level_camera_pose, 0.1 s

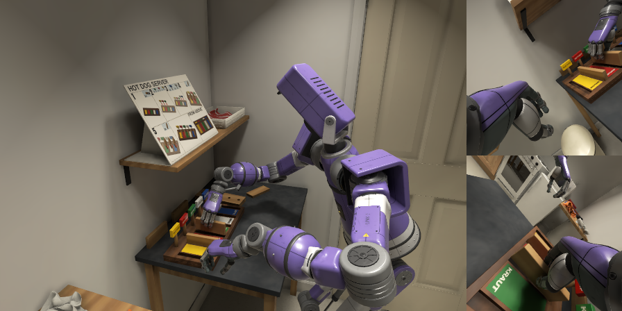R -113 716 1110, -25 97 2, -23 -5 -97, 11, tips 15 33 124, 21 60 125, 4 58 126, -13 56 122. L -63 650 758, -23 97 11, 88 26 -39, 25, tips 15 -27 124, 21 -67 125, 4 -67 126, -13 -67 122. Base. Camera 792, -1 34 94, 100 2 0
R472679527475597502477495403011t500500500i500500500m500500500r500500500 L484662440477597511588526461025t500500500i500500500m500500500r500500500 B500500500

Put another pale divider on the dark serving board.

R471679527474597502477496403000t497517494i500490496m500495498r501497499 Li500501500
